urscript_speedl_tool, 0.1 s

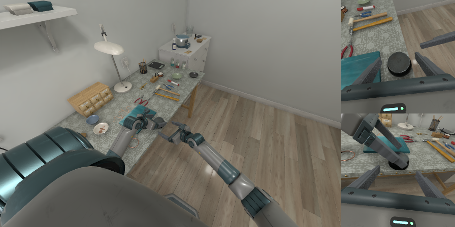R -27 699 474, -62 46 63, 71 0 70, 117. L -88 684 536, 43 66 62, 82 1 -58, 110. Camera 733, 0 76 66, 100 0 0

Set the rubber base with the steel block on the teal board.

speedl(in_tool([0.017, 0.002, -0.203, -0.02, -0.36, 0.00]), a=5) # right
rq_move(8) # right
speedl(in_tool([-0.041, -0.007, 0.042, 0.00, 0.00, 0.00]), a=5) # left
rq_move(37) # left
